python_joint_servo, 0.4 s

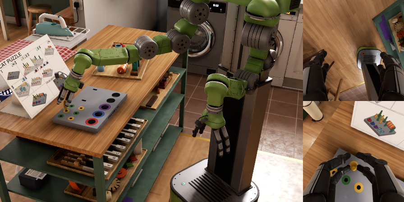R joints 12 31 46 20 149 81 -97, 742 -373 83, 42 -22 -88, -47 -89 0, 12, tips 18 -14 146, 18 15 147, -18 15 147, -18 -15 147. L joints 18 -33 95 56 74 -164 146, 424 310 127, 0 0 -100, 0 -100 0, 126, tips 18 74 147, 18 -74 147, -18 -74 147, -18 74 147. Torso joints 730. Base. Camera 1283 1082 1016, -50 -68 -53, -81 59 1
right.servo_j([0.213, 0.542, 0.796, 0.341, 2.598, 1.416, -1.685])
right.gripper.move(0.012)
right.move_thumb(0.018, -0.014, 0.146)
right.move_index(0.018, 0.015, 0.147)
right.move_middle(-0.018, 0.015, 0.147)
right.move_ring(-0.018, -0.015, 0.147)
left.servo_j([0.317, -0.581, 1.660, 0.982, 1.291, -2.856, 2.544])
left.gripper.move(0.126)
left.move_thumb(0.018, 0.074, 0.147)
left.move_index(0.018, -0.074, 0.147)
left.move_middle(-0.018, -0.074, 0.147)
left.move_ring(-0.018, 0.074, 0.147)
torso.move(0.730)
base.move(0.000, 0.000, 0.000)

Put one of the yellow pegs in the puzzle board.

right.servo_j([0.212, 0.545, 0.775, 0.342, 2.605, 1.395, -1.674])
right.gripper.move(0.013)
right.move_thumb(0.018, -0.015, 0.147)
right.move_middle(-0.018, -0.001, 0.141)
right.move_ring(-0.018, 0.001, 0.141)
